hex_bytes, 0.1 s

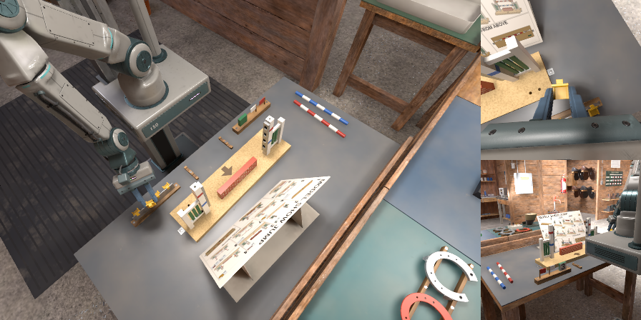R -320 762 287, 25 86 -45, -88 1 -48, 25. Base. Camera 1686, -3 87 49, 100 3 0

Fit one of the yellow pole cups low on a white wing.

8A175678E7987F78B4FEE800800800
